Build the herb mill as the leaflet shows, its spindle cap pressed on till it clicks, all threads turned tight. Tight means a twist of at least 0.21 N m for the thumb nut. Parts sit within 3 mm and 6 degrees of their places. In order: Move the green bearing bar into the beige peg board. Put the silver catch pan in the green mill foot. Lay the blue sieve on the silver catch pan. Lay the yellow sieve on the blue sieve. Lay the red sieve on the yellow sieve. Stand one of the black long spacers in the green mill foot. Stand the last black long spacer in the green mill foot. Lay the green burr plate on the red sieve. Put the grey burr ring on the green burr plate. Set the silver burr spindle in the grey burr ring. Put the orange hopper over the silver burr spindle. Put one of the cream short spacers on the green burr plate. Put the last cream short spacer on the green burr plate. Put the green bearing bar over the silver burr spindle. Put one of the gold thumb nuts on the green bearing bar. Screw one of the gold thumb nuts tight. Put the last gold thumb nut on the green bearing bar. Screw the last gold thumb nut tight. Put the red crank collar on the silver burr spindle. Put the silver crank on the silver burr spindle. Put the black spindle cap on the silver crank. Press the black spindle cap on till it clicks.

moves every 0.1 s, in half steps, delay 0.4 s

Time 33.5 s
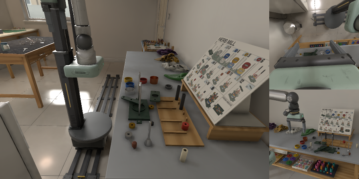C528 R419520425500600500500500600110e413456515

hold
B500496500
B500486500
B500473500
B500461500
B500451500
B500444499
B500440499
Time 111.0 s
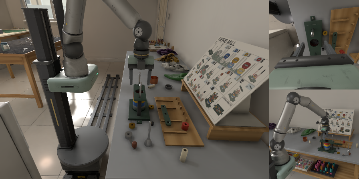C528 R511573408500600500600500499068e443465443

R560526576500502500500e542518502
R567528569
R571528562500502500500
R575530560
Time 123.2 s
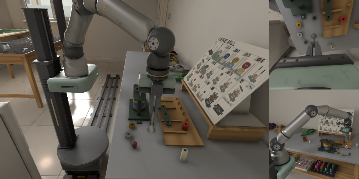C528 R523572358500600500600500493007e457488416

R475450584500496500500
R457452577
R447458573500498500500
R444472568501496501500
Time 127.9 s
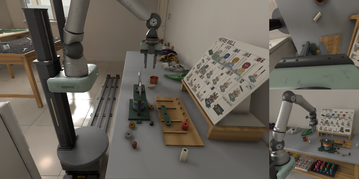C528 R527570448500600500600500490063e450465454

R529546583500506500500
R529550583500504500500
R526548572500504500500
R520542552
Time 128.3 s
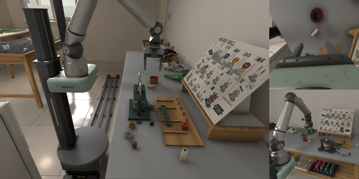C528 R534580467500600500599500486079e460470457

R511528529501502499500
R505512513
hold
hold
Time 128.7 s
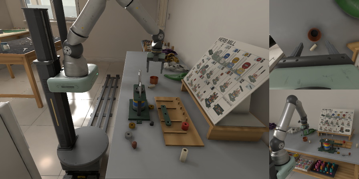C528 R539590482500600499599500483079e471476463

hold
hold
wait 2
R500520500
R500540500
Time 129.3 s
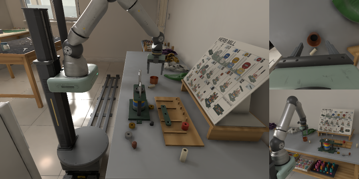C528 R540592484500600500598500483079e472477464

R500542500
R500534500
R500526500
R500518500
R499508499
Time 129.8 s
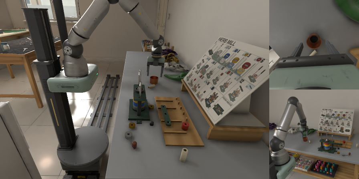C528 R540598484500600500598500483079e475479464

R499504499
hold
hold
R500500500500500500470
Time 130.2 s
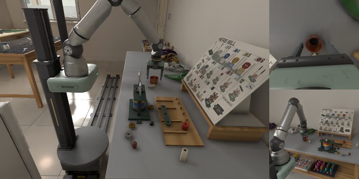C528 R540603484500600500599500483079e477481464

hold
hold
hold
R501496499
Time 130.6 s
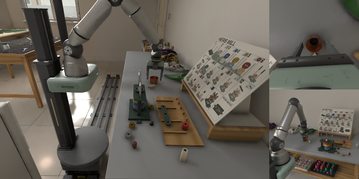C528 R540603484500600500598500483074e477481464

R500472497e486488492
R497444492500500500490e469474487
R489422473
R483416454
R476420438
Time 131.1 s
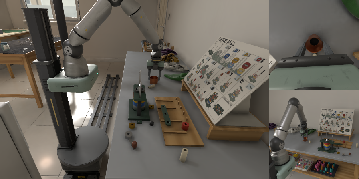C528 R540602484500600500599500483057e476480464

R473430427
R471438420
R470444416
R468448414
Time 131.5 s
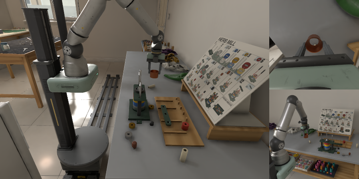C528 R537585476501600500599500483057e464471460

R470450413
R470450413
R470450413e460488484
R470450413
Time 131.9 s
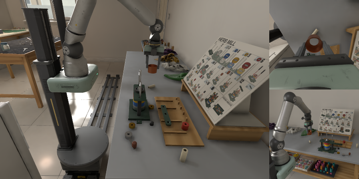C528 R531571458500600500599500483057e452465456

R468450412
R470450413
R468452412
R468454412
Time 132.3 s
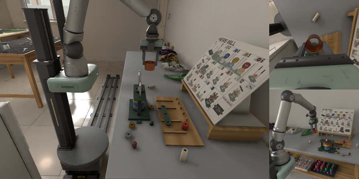C528 R524560439500600500598500483057e443462454

R468460412
R471476420
R476496433
R486526459
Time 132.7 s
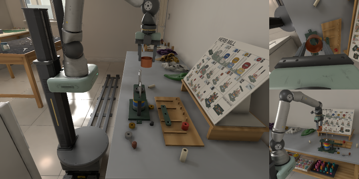C528 R517549419500600500599500483057e437461452

R495554482
R500578494
R500592500e519514471
R500582500e518516473
